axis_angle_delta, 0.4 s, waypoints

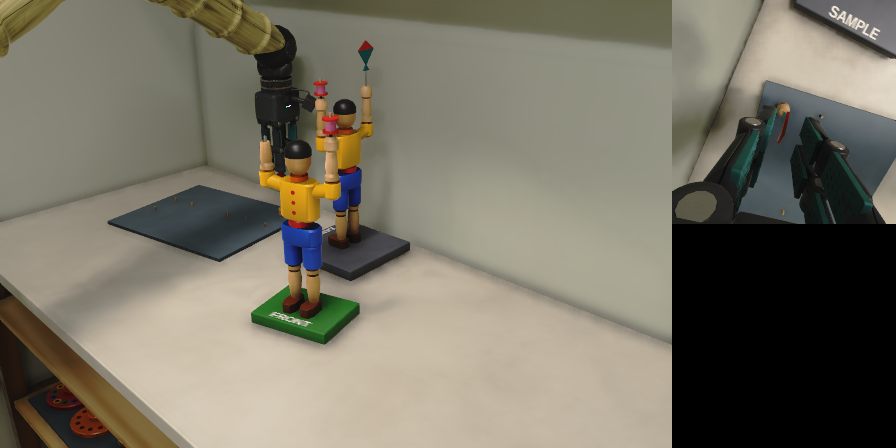R 982 -246 135, 0 0 -100, -100 8 0, 27. Base. Camera -173 -1106 598, 78 49 -39, 52 -85 -3

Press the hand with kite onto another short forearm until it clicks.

position: 0.1 0.0 -10.4
base: 0.0 0.0 0.0
